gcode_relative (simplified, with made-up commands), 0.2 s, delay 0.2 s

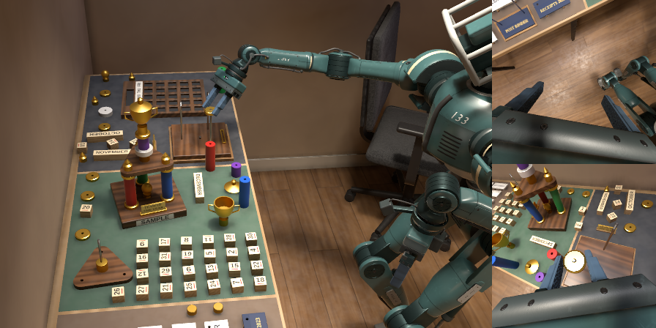R 683 -415 177, 62 32 -71, 45 -89 0, 41. L 393 407 276, 11 -9 -99, -65 -76 0, 110. Base. Camera 937 1213 1202, -18 -78 -60, -98 20 4

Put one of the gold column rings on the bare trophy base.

T1 G91 G1 X0.0 Y0.0 Z0.0 A0.0 B0.0 C0.0 S30.7
